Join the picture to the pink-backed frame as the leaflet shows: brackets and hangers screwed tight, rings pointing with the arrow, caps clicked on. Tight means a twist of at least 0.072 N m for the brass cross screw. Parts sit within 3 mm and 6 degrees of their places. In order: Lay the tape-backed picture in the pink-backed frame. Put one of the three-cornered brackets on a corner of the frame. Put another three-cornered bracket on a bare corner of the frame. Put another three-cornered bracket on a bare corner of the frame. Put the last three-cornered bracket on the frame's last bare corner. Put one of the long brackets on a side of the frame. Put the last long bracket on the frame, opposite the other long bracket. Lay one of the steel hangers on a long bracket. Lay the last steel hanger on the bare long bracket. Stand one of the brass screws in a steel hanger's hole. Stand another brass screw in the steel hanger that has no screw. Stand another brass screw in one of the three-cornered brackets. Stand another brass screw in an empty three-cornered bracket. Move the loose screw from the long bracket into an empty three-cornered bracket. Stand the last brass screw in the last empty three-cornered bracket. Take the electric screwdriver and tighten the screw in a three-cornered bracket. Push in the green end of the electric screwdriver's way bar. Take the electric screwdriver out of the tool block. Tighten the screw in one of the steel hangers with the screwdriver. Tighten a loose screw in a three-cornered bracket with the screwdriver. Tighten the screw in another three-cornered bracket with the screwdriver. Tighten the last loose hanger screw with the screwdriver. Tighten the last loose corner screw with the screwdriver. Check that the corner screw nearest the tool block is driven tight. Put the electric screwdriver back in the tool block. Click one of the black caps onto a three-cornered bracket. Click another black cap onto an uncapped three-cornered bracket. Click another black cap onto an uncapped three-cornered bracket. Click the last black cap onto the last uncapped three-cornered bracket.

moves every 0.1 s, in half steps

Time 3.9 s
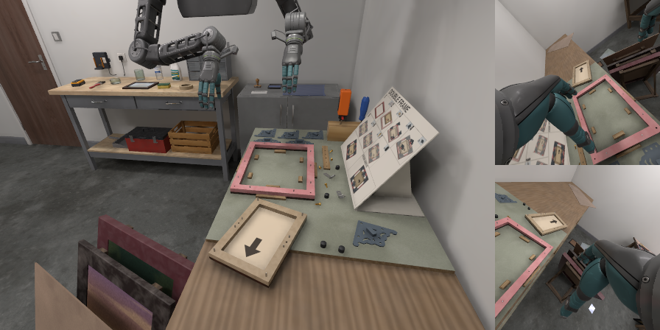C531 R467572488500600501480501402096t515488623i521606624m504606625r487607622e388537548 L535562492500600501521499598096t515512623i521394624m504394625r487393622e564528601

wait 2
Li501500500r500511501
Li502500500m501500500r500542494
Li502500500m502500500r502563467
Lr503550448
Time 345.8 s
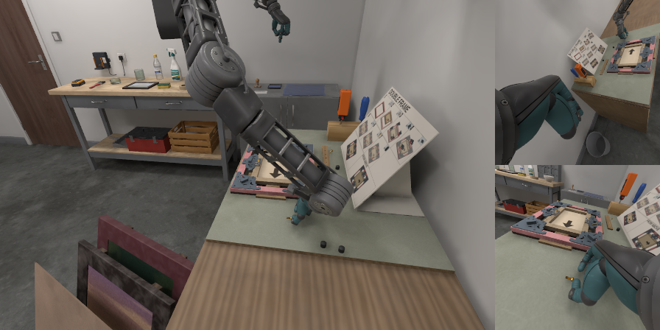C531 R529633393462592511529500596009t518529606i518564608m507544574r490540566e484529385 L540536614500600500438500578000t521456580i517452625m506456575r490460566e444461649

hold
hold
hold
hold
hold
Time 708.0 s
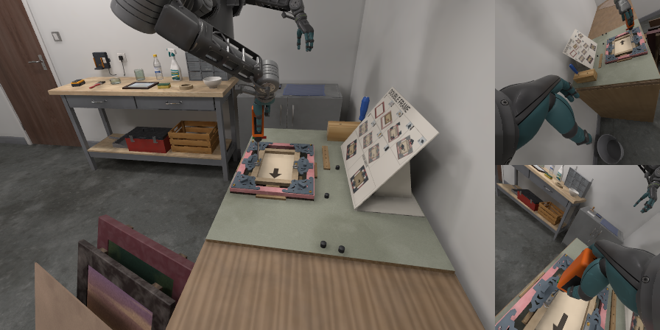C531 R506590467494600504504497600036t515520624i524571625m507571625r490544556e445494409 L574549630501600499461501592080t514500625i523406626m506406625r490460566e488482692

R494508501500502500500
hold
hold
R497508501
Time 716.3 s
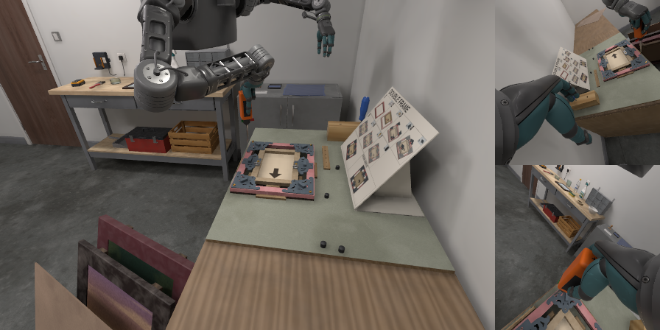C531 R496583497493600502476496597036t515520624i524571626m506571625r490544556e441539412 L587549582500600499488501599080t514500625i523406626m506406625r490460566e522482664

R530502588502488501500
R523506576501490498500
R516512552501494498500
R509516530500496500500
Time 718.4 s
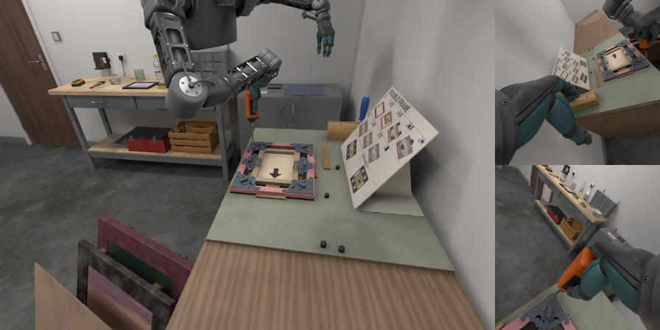C531 R501588512492600501469496595036t516520624i524571626m506571625r490544556e457549423 L587549582500600499488501599080t514500625i523406626m506406625r490460566e522482665

R498506499t502535488
R500506500
R500506500
R500498500
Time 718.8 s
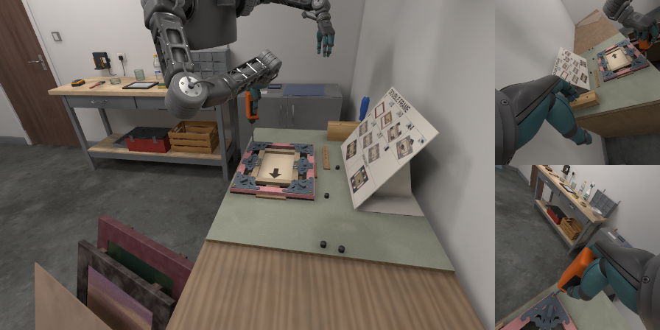C531 R501589512492600501469496595036t516520624i524571626m506571625r490544556e456549423 L587549582500600499488501599080t514500625i523406626m506406625r490460566e522482664

hold
hold
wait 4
R500502500
R502508501
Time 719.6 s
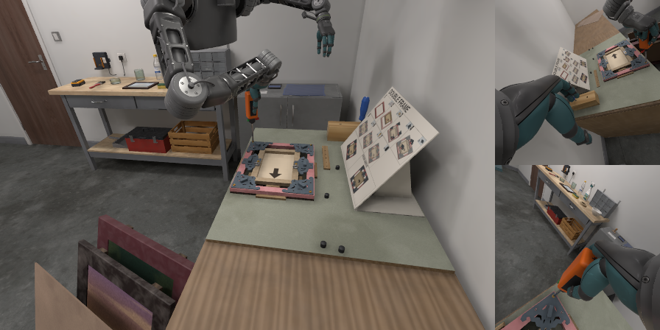C531 R501589512492600501469496595036t515520624i524571626m506571625r490544556e456549423 L587549582500600499488501599080t514500625i523406626m506406625r490460566e522482664

R503510502499502502500
R502512501
R497510501
hold
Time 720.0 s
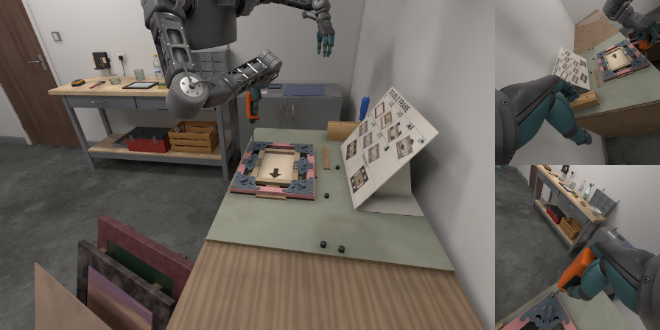C531 R501590512492600501470497595035t515520624i524571625m506571625r490544556e457549424 L587549582500600499488501599080t514500625i523406626m506406625r490460566e522482664

R496508499500502500500
hold
hold
R498508499
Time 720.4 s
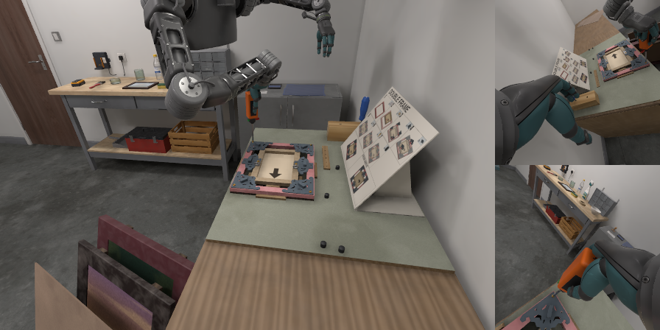C531 R501590512492600501471497596035t515520624i524571625m506571625r490544556e456549423 L587549582500600499488501599080t514500625i523406626m506406625r490460566e522482664

hold
R499508497502502501500
hold
R500508500499502502500
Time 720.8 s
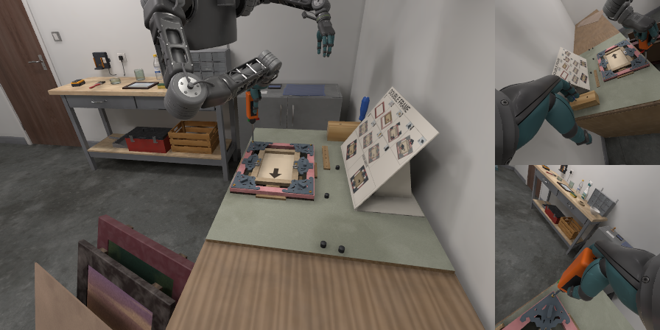C531 R502590512492600502471496596035t515520624i524571625m506571625r490544556e456549423 L587549582500600499488501599080t514500625i523406626m506406625r490460566e522482664

R499508502
R496508499500502500500
hold
R497508498
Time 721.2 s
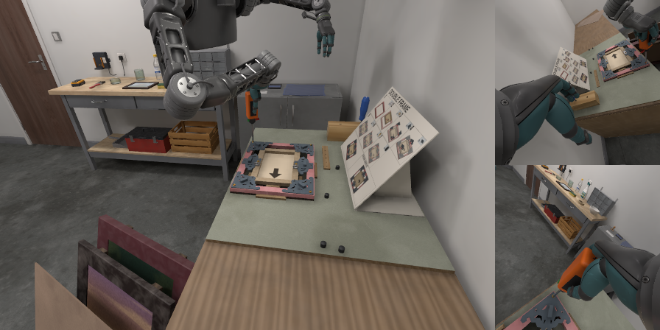C531 R501590512492600502472496596035t515520624i524571625m506571625r490544556e456549423 L587549582500600499488501599080t514500625i523406626m506406625r490460566e522482664

hold
R500508500499502502500
hold
hold
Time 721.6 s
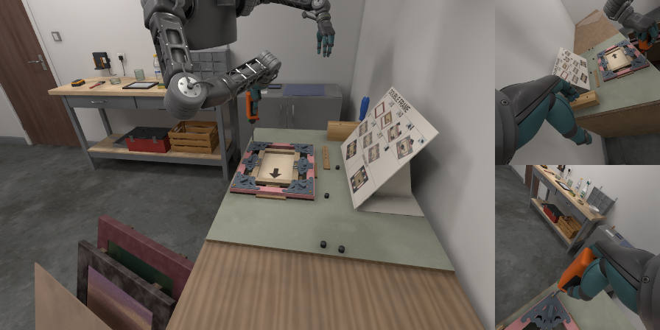C531 R502590512492600501473497596035t515520624i524571625m506571625r490544556e456549423 L587549582500600499488501599080t514500625i523406626m506406625r490460566e522482664

R498510499
R497510501500502500500
hold
R497508498
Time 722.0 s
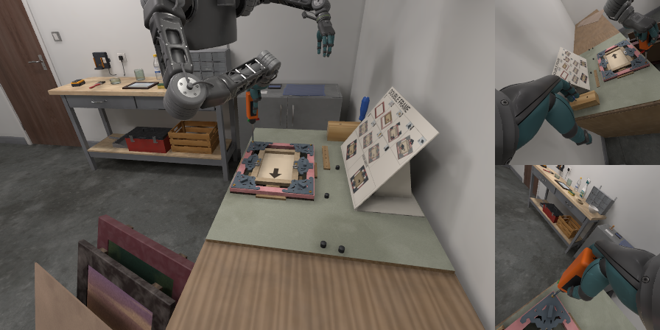C531 R501590512492600501474497596035t515520624i524571625m506571625r490544556e455549423 L587549582500600499488501599080t514500625i523406626m506406625r490460566e522482664

hold
hold
R499510502499502502500
hold
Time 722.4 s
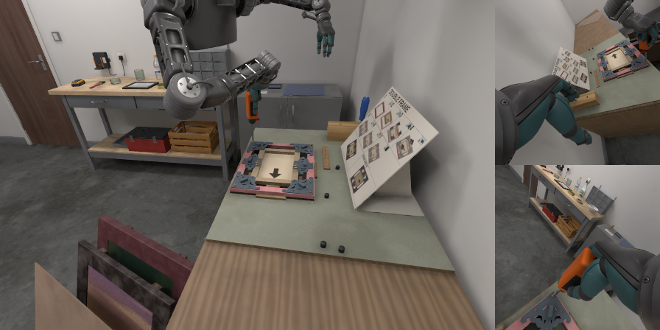C531 R502590512492600501474497597035t515520624i524571625m506571625r490544556e455549423 L587549582500600499488501599080t514500625i523406626m506406625r490460566e522482664

R497508498500502500500
hold
R497510498
R502510501499502502500
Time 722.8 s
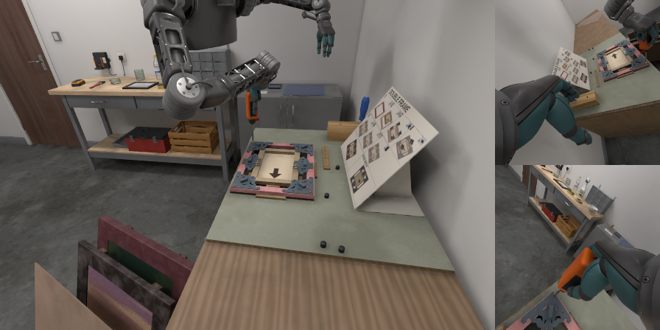C531 R501590512492600501475497597035t515520624i524571625m506571625r490544556e455549423 L587549582500600499488501599080t514500625i523406626m506406625r490460566e522482664

hold
R498508499
hold
R497508498500502500500
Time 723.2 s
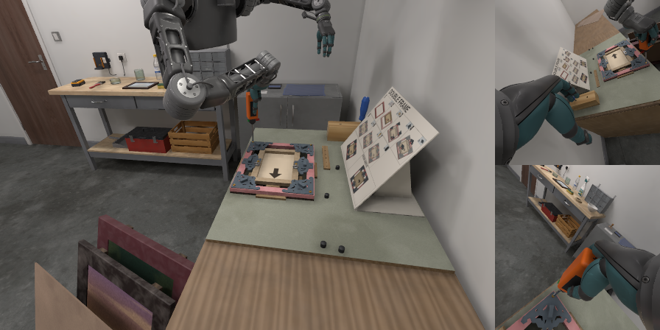C531 R501590512492600501476497597035t515520624i524571625m506571625r490544556e455549423 L587549582500600499488501599080t514500625i523406626m506406625r490460566e522482664

hold
R498510499
hold
R497508501500502500500
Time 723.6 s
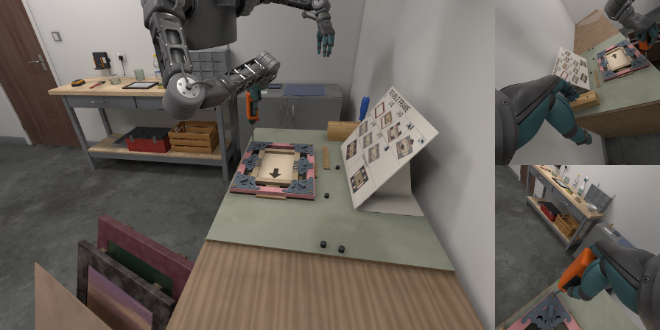C531 R502590512492600501477497597035t515520624i524571625m506571625r490544556e455549423 L587549582500600499488501599080t514500625i523406626m506406625r490460566e522482664

R496508499
hold
R501508498501502503500
R501508498
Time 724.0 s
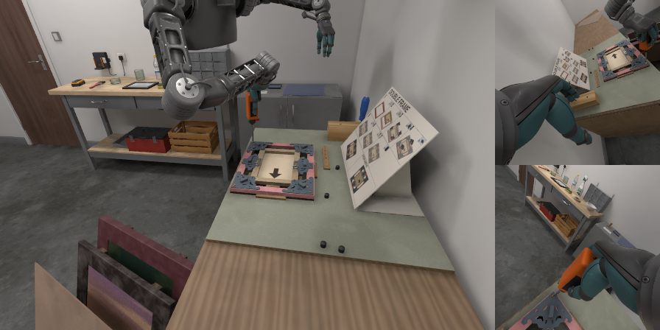C531 R501591512492600501478497597036t514521624i524571625m506572625r490544556e454549423 L587549582500600499488501599080t514500625i523406626m506406625r490460566e522482664

R501508498
R498508499500502500500
hold
Rt508534489m499482494
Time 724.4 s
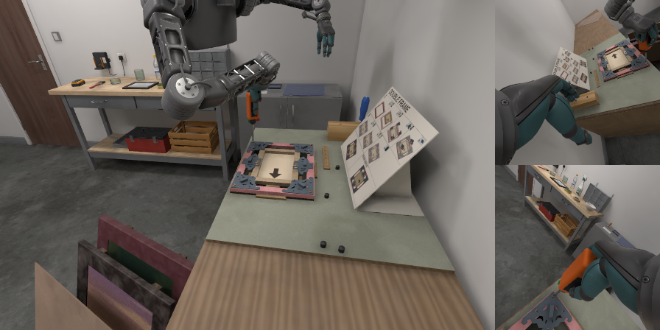C531 R502591512492600502478497597035t511521624i524570625m507572625r490544556e454549423 L587549582500600499488501599080t514500625i523406626m506406625r490460566e522482664

R498510499
hold
R499498502500500500500t510535488
hold
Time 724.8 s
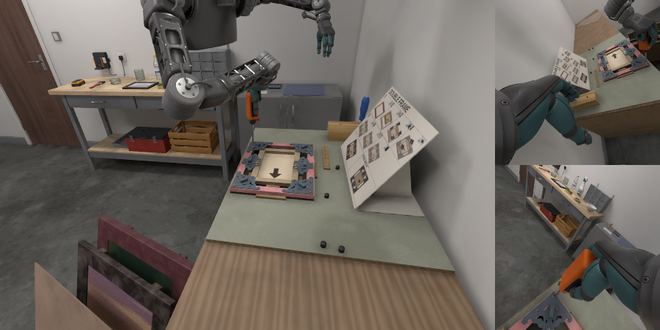C531 R501591512491600502477497597035t510521624i524570625m507573626r490544556e454549423 L587549582500600499488501599080t514500625i523406626m506406625r490460566e522482664

Rt512535489m499481493
hold
Rt514535488m498481493
hold
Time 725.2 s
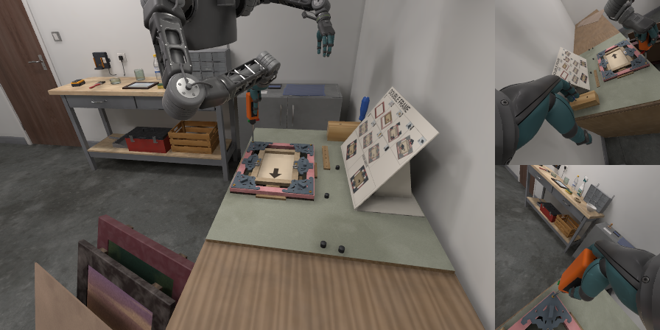C531 R502591512492600502477497597036t513520624i524570625m506572626r490544556e455549423 L587549582500600499488501599080t514500625i523406626m506406625r490460566e522482665

R498500499
hold
hold
hold
hold
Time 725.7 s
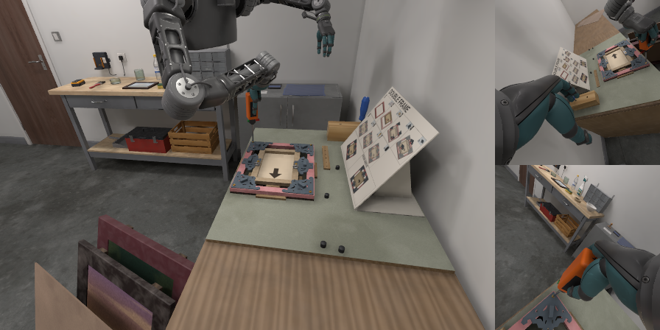C531 R501591512492600501477497597036t515520624i524571625m506571625r490544556e454549423 L587549582500600499488501599080t514500625i523406626m506406625r490460566e522482665

hold
R500500500500498500500
R499500502500488500500
R499500502500478500500
R499500502500474500500
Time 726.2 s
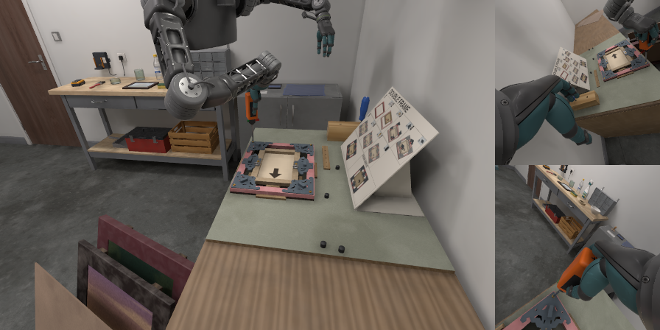C531 R501591512492600501469497595035t518520624i524571625m505570625r490544556e457549424 L587549582500600499488501599080t514500625i523406626m506406625r490460566e522482664

R499500502500478500500t505536488m500485494
R502500501499488502500t502536488
hold
Rt499535488i498481495
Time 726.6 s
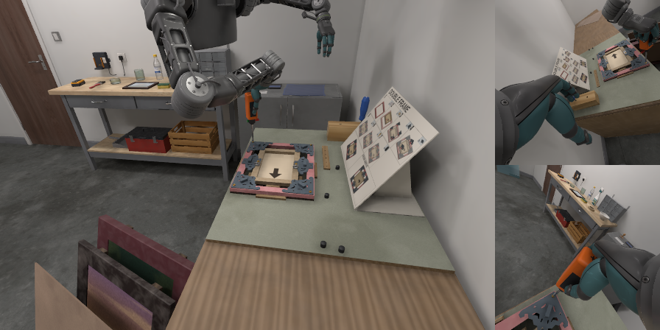C531 R501591512492600500459497591035t521520625i523571626m506569625r490544556e460549425 L587549582500600499488501599080t514500625i523406626m506406625r490460566e522482664

hold
hold
R500498500
R500496500t499535488
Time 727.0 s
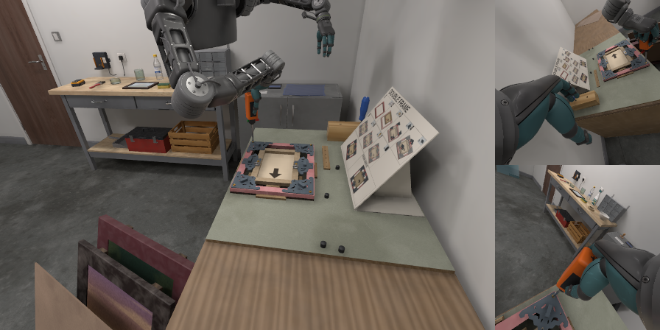C531 R501591512491600500459497591035t520520624i523571626m506570625r490544556e460549425 L587549582500600499488501599080t514500625i523406626m506406625r490460566e522482664

R500494500
R500492500
hold
hold
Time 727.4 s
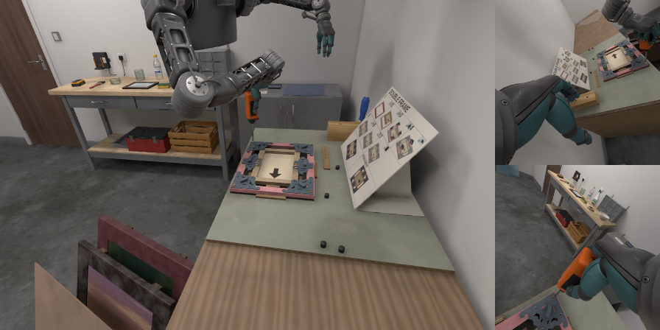C531 R501590512491600500459497591035t518520624i523571626m506570625r490544556e460549425 L587549582500600499488501599080t514500625i523406626m506406625r490460566e522482665

Rt500535488
hold
hold
R500494500
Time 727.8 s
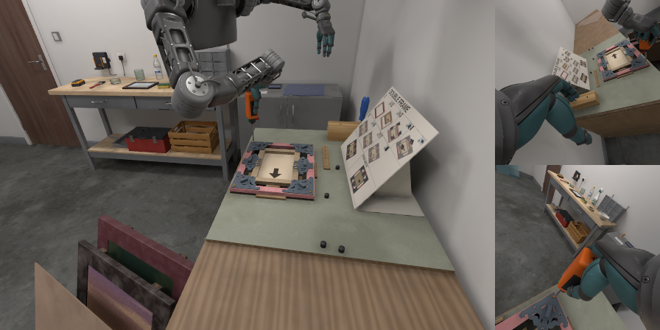C531 R501590512491600500459497591036t516520624i523571626m506571625r490544556e460549425 L587549582500600499488501599080t514500625i523406626m506406625r490460566e522482665

R500490500
R500486500
R503482499
R508480498
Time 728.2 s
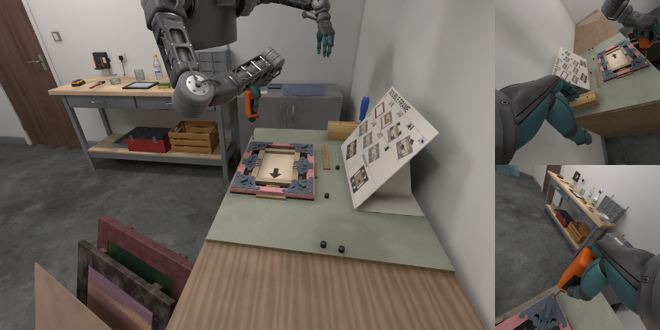C531 R501587512491600500459497591036t516520624i523571626m506571625r490544556e461549425 L587549582500600499488501599080t514500625i523406626m506406625r490460566e522482665

R521480495500504500500
R542482488500510500500
R564486483500518500500
R587492479500524500500t501534489i499482495 L500500500
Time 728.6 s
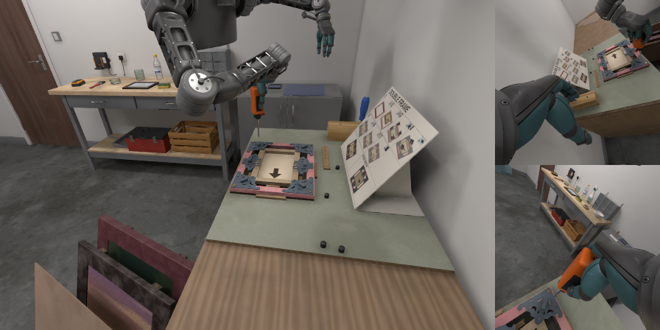C531 R509584510491600500466497594036t516520624i523571626m506571625r490544556e464547425 L587549582500600499488501599080t514500625i523406626m506406625r490460566e522482665

R597496479500528500500
R603498476500532500500
R602498475501532498500
R601498472501532498500
